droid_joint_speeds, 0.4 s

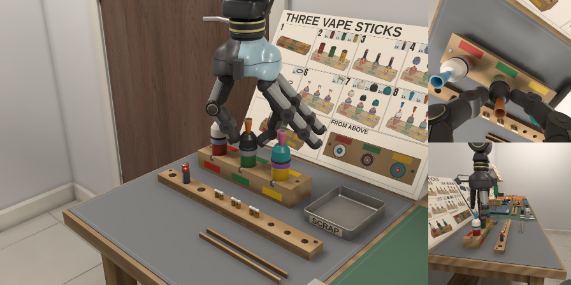R joints -25 36 -8 107 7 37 69, 670 206 100, 1 0 -100, 56 -83 0, 29, tips 0 -27 176, 30 122 159, 0 25 178, -30 122 159. Torso joints 499. Camera 145 -393 448, 54 73 -42, 79 -61 -3

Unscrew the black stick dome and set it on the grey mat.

[0.24, -0.01, 0.31, 0.00, -0.30, -0.01, -0.98, 0.92, 0.000, 0.011, -0.007, 0.000, -0.031, 0.025, 0.000, -0.024, -0.012, 0.000, -0.030, 0.024, 0.000]
